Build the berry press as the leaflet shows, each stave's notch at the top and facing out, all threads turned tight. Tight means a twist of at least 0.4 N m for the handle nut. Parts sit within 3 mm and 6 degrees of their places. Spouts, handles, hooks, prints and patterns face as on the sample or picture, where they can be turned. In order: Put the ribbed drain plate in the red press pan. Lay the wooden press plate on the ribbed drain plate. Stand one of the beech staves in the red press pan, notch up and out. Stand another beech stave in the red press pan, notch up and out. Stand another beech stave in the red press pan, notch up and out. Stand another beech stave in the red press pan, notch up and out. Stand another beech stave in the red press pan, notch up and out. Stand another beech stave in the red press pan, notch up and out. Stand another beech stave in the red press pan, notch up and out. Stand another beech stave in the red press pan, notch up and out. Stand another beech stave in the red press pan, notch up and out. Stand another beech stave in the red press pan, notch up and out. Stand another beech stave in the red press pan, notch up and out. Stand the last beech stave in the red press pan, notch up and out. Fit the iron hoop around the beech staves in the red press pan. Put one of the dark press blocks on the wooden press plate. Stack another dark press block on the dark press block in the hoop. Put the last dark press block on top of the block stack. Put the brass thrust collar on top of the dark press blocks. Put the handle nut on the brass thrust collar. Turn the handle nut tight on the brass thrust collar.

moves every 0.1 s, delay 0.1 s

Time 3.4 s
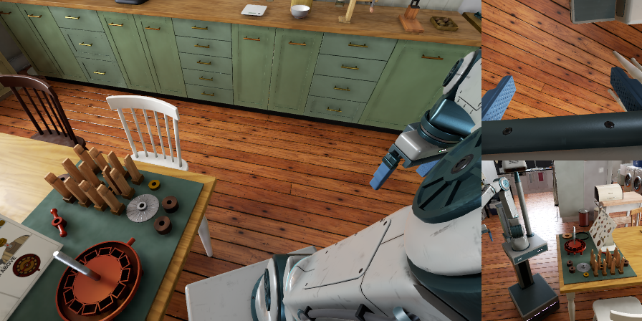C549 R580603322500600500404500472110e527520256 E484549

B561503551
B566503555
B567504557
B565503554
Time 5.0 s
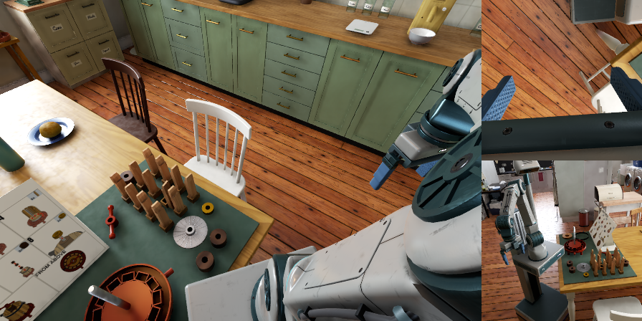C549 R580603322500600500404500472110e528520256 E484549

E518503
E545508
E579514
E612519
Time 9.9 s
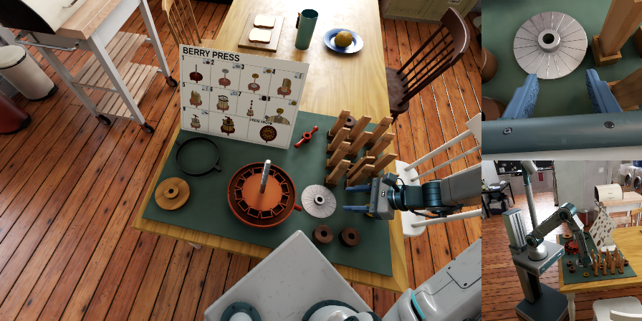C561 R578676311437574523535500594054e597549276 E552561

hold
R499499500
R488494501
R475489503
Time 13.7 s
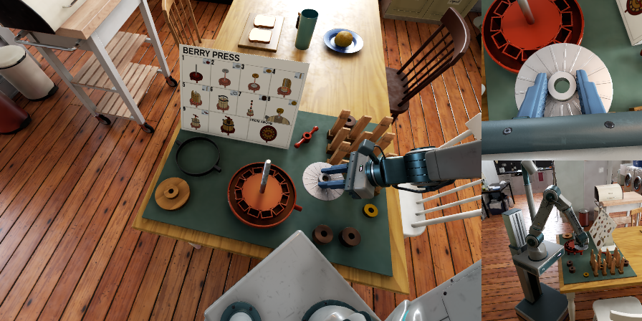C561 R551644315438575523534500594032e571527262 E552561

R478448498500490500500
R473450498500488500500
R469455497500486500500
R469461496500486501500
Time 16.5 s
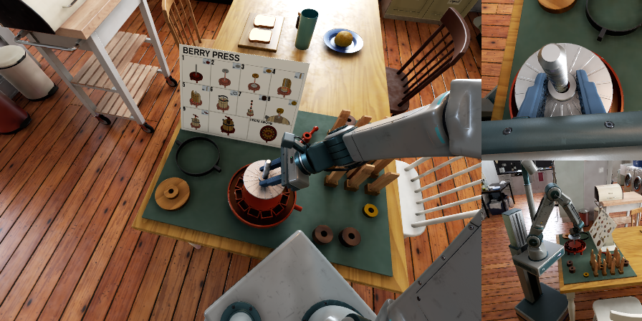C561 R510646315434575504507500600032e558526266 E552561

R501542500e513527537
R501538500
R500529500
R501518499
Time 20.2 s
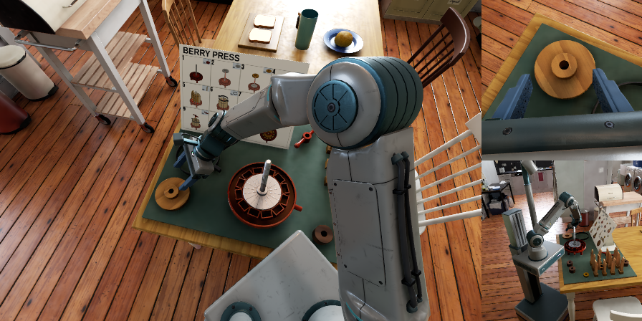C561 R448662323438575477465501594069e529553298 E552561

R483521496
R493511499
hold
hold
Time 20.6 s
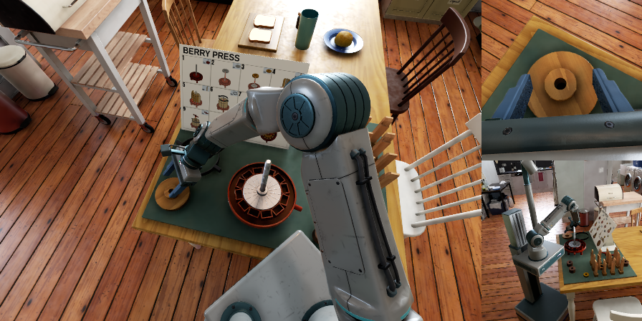C561 R439671321439575474462501592069e522561302 E552561

hold
hold
R498501498
R497505496
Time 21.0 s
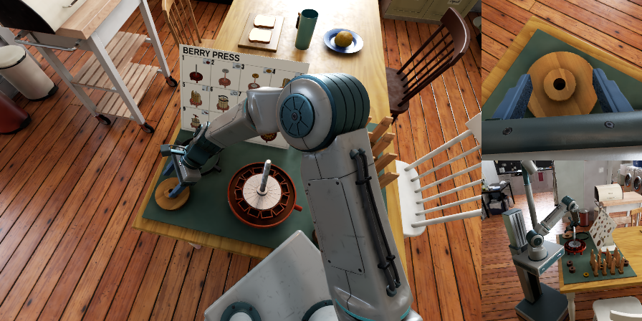C561 R439670321438575474462500592069e522561302 E552561

R495515494
R495525494
R497527496
R499522499
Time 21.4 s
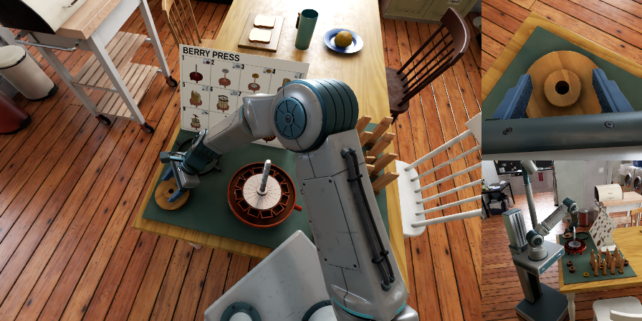C561 R437678319438575474462500592069e521565304 E552561

R501512500
hold
hold
R500502500500500500460
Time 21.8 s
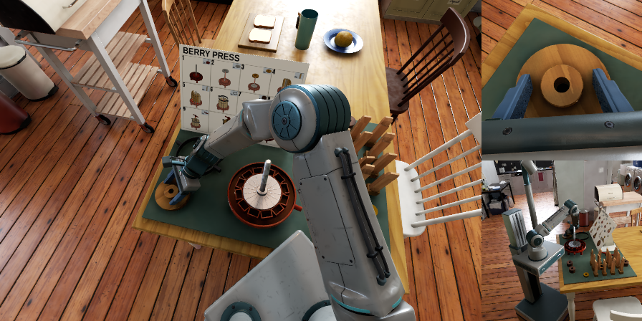C560 R437682319438574474462500592069e521570307 E552561

R500502500500500500460
R500502500500500499460
R500502500500500499490
R500500500500500500490
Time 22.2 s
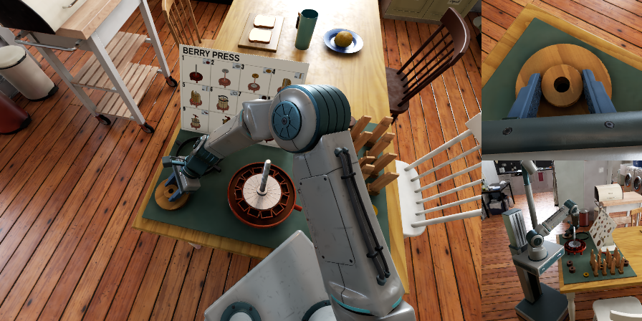C560 R437682319438574474461500592046e521570307 E552561

R500489500500500500490
R500474500
R500456499
R502447499
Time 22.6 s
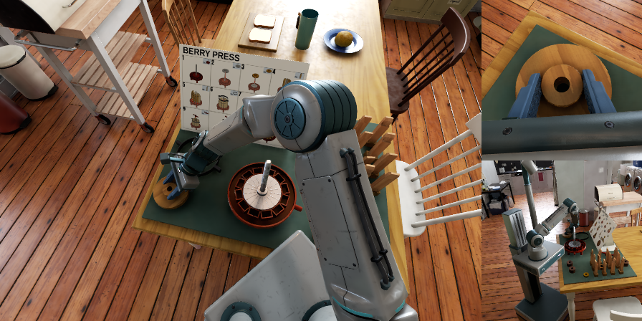C561 R437675319438574474462500592046e521566305 E552561

R504443500
R508443500
R512443500
R517445500
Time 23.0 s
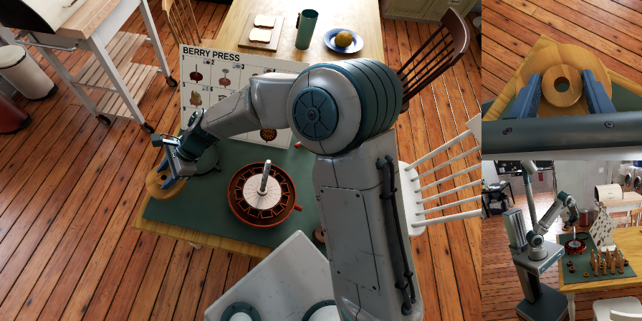C561 R439652319438575475462500592046e524550295 E552561

R523448500
R528451501500499500500
R536456502
R542462502
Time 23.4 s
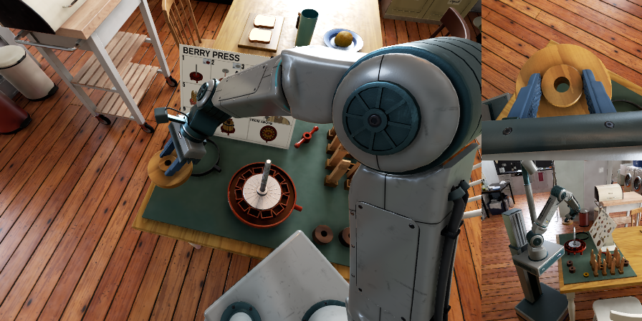C561 R449632319439575475462500592046e531537283 E552561

R547469502
R550473502
R552478503e516486478
R554480503
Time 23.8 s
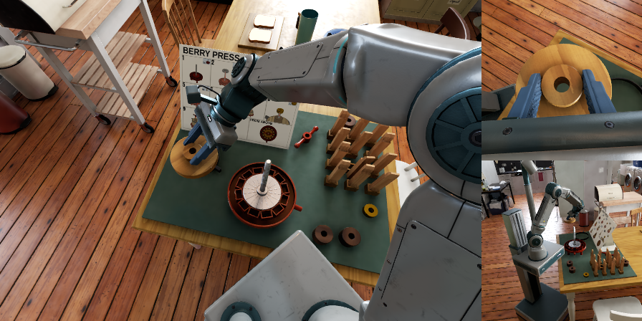C561 R468619320439575475462500592046e540528272 E552561

R554483503
R556485503
R557488503
R557491503500499499500
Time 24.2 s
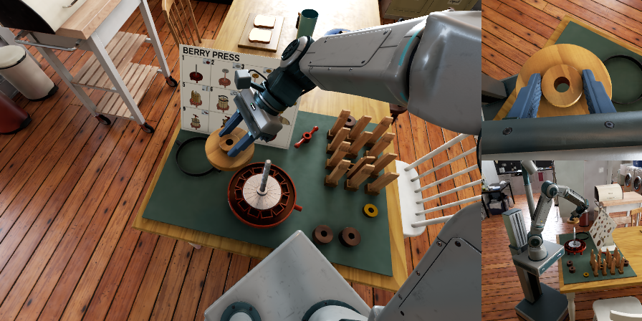C561 R491612321438575474462500592046e546524264 E552561

R557494503
R557496503
R557497503
R555498503
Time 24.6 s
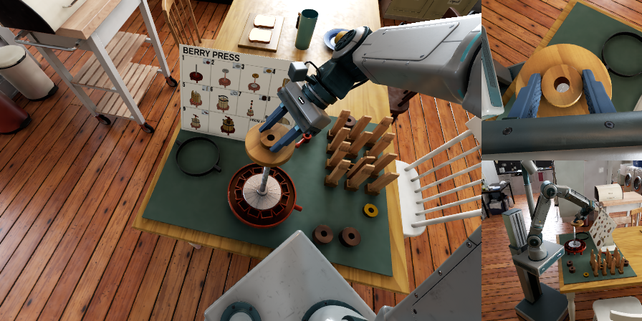C561 R514610322439575474461501592046e552523261 E552561

R545501503
R533503502
R517503501
R506501500
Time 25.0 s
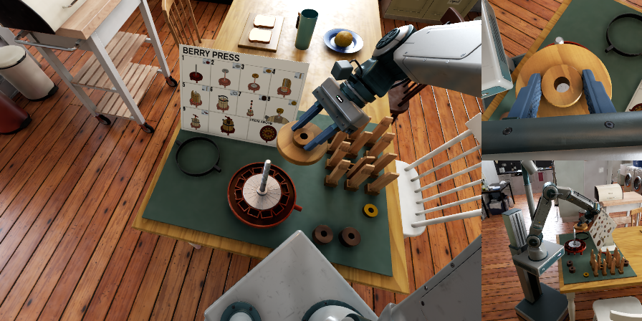C561 R531610323439575474461501592046e557524262 E552561

hold
hold
R487500494
R473500488
R460500482
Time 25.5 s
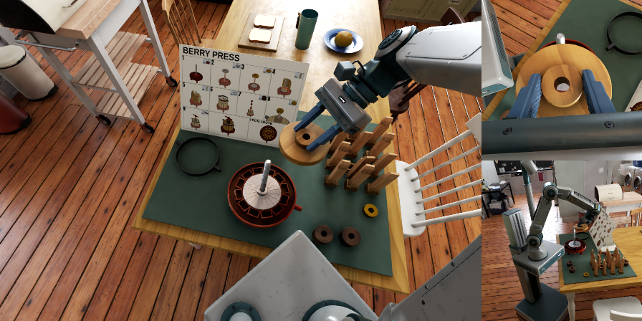C561 R530610322439575474461501592046e557524262 E552561

R456501481
R464503484
R475505489
R487508495
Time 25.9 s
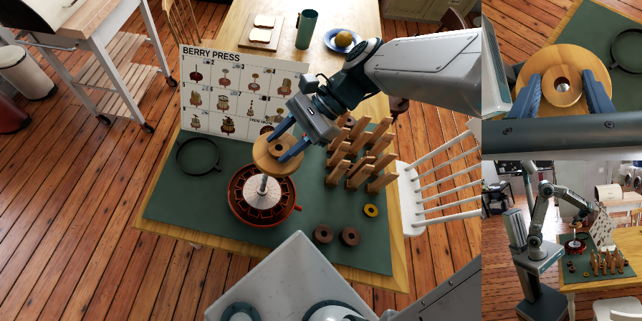C561 R514611315440575474461501592046e552521257 E552561

R494511498
R499513500
R500516500
R501527500
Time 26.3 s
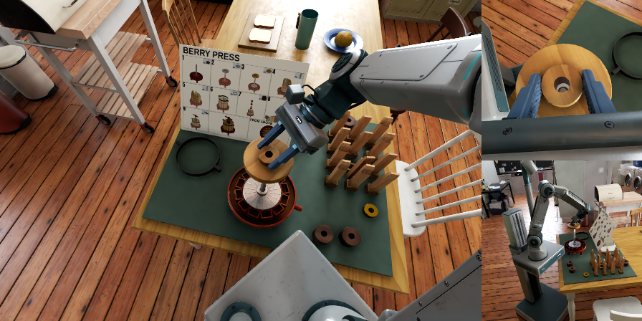C561 R510616314439575474461501592046e551522258 E552561

R500538500
R500545500
R499547500
R499548500
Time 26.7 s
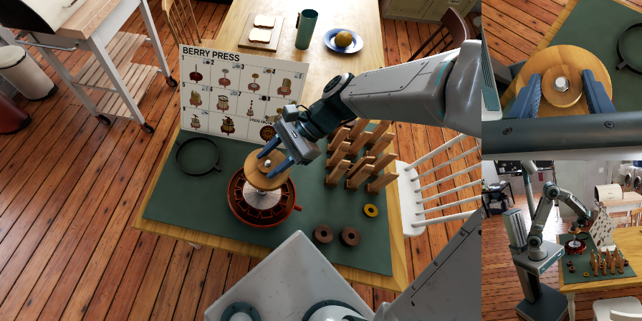C561 R510629314439575473461501592046e553525266 E552561

R499547500
R499546500500501500500
R499543500
R499533500
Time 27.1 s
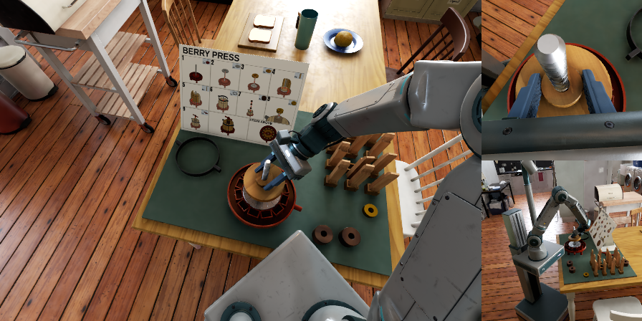C561 R510649314439575473461501592046e557534280 E552561

R499522500
R499510499
R500504500
hold
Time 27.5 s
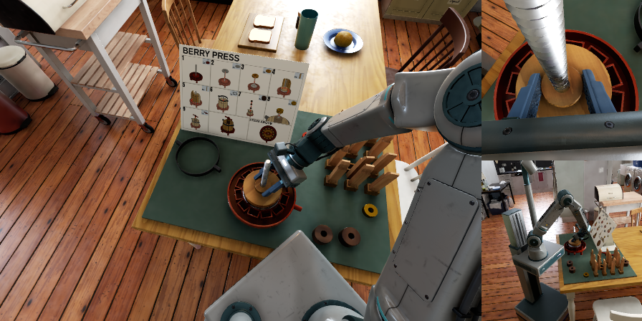C560 R510658314439574474461501592046e559540286 E552561

hold
R499504500500500499517
hold
hold
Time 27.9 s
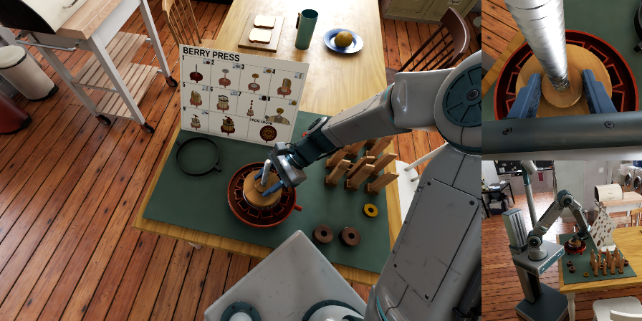C560 R510658314439574473461501592060e559540286 E552561

R499504501
R499497501
R499484501
R499466500500500500460
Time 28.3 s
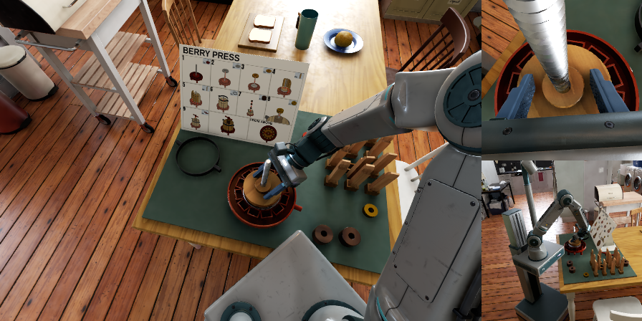C561 R510657314439575473461501592063e559539286 E552561

R501451499
R501444500
R500442500
R500442500
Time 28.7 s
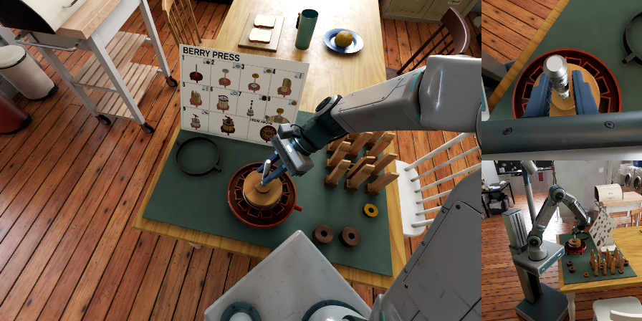C561 R510638314439575474461501592023e556530274 E552561

R500442500
R502444500
R504447501
R511459503500500498500
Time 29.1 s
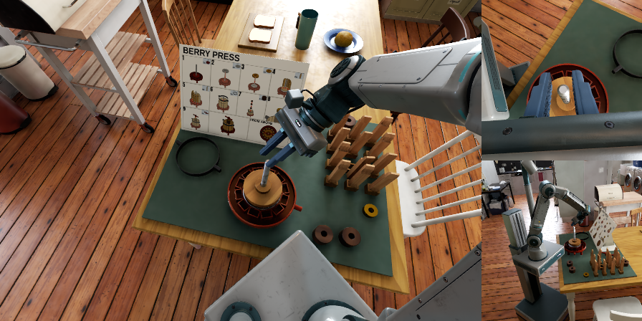C561 R511615314439575474461501592023e552522259 E552561

R520477505500502495500
R532498508500504491500
R543514512500506488500
R550524514500507486500
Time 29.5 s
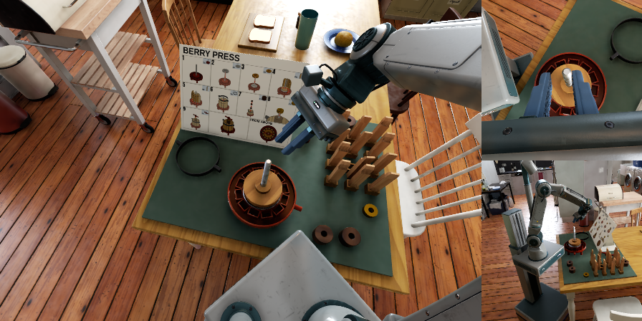C560 R520608316445580476465504594023e551520253 E552561

R553527514501508486500
R553528514502508486500
R552527514502508486500
R553528514502508486500
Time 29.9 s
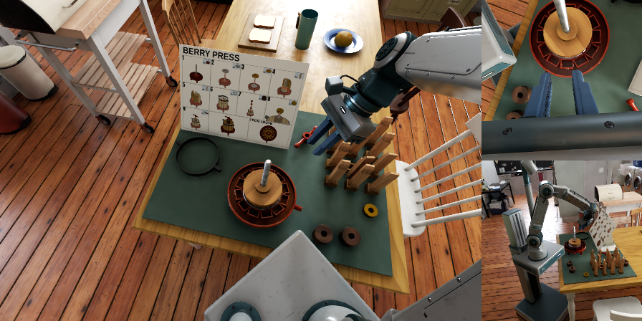C560 R541618322460590483477508597023e555521257 E552561

R553527514502508486500
R552527513503508487500
R552526514503508487500
R553527514504508487500e506509517
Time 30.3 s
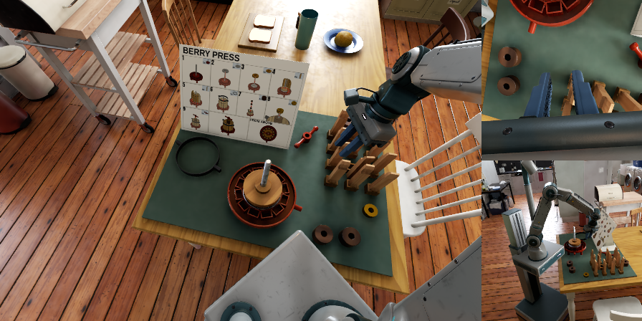C561 R563629328475596489490508599023e559524262 E552561

R553526514504508487500
R550525513504509487500
R545523512505509487500
R536521510504507489500
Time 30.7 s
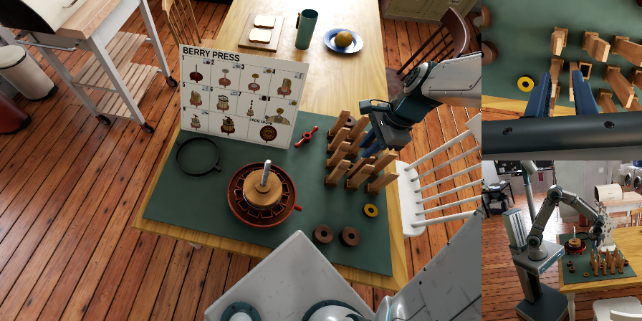C561 R584640333492600496503504600023e562528269 E552561

R523519506503504493500
R512514504
R505507501
hold
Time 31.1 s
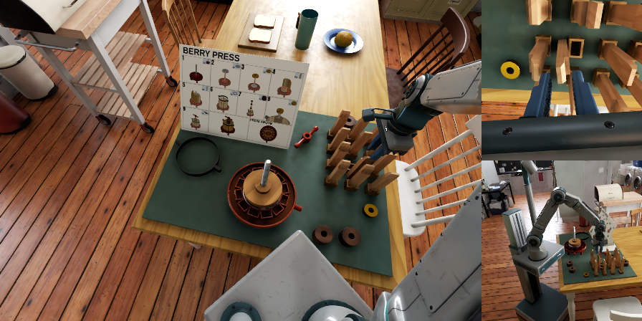C561 R592646335500600500508500600023e564532274 E552561

hold
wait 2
R501505498500499500500
R502510497499498499500
R502512498499498499500
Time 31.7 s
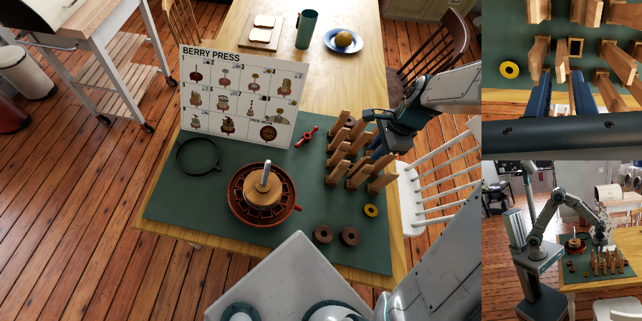C561 R593647335500600500507500600023e564532275 E552561

R501510500
R500510500
R500512500
R500515500
